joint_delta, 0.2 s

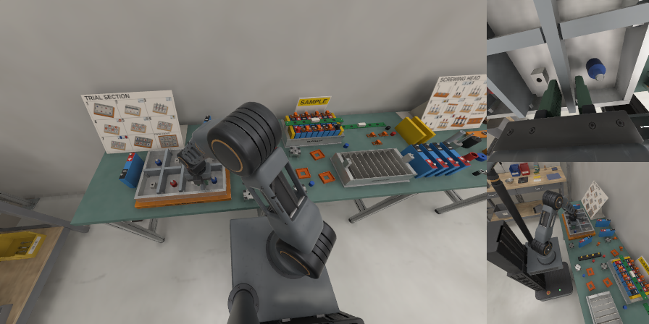R joints -46 32 110 -1 37 46, 362 311 79, 1 0 -100, 1 -100 0, 26. Torso joints 522. Base. Head -5 56. Camera 11 160 718, 56 -5 -83, -9 -100 0

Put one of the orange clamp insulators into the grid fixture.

R501496500500504499500 B500500500 E500499
